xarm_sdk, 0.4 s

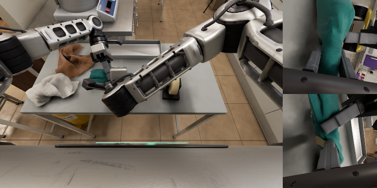R 369 85 877, 73 18 -66, 67 0 74, 0. L 391 125 858, -79 -31 -53, -55 -2 83, 33. Base. Head 0 62. Camera 104 0 1252, 47 0 -88, 0 -100 0
right.set_servo_cartesian([368.8, 84.7, 876.8, 131.5, -6.8, 97.5])
right.set_gripper_position(0)
left.set_servo_cartesian([390.9, 124.6, 857.6, 122.6, -8.8, -74.0])
left.set_gripper_position(256)
base.move(0.0, 0.0, 0.0)
head.move(0.1, 62.0)

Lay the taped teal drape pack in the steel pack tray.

right.set_servo_cartesian([359.0, 82.0, 882.7, 131.5, -6.8, 97.5])
left.set_servo_cartesian([389.8, 124.0, 858.7, 122.2, -9.2, -74.4])
left.set_gripper_position(214)
base.move(-0.1, 0.0, 0.0)
head.move(0.3, 61.9)
